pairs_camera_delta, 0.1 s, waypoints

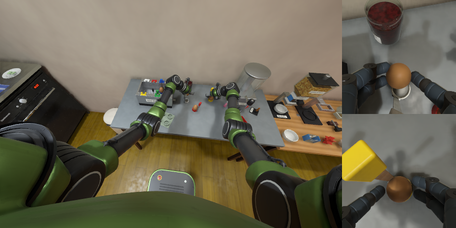R 354 -147 991, 6 10 99, 99 10 -7, 41, tips 0 -30 145, 12 28 146, -12 29 147. L 135 -181 949, 26 2 97, 89 38 -24, 30, tips 0 25 145, 12 -22 146, -12 -23 146. Base. Camera 808, 0 -53 -85

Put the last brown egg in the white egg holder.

R: position x=+0 y=-1 z=+0 rotation rx=-0.5 ry=-0.1 rz=+0.7 grip=+6 thumb thumb_x=+0 thumb_y=-3 thumb_z=+0 index index_x=+0 index_y=+4 index_z=+0 middle middle_x=+0 middle_y=+3 middle_z=+0 | L: position x=+0 y=+0 z=+0 rotation rx=+0.2 ry=+0.1 rz=-0.1 grip=-15 thumb thumb_x=+0 thumb_y=-9 thumb_z=-2 index index_x=+0 index_y=+8 index_z=-2 middle middle_x=+0 middle_y=+8 middle_z=-2 | base forward=+0 left=+0 turn_left=+0.0
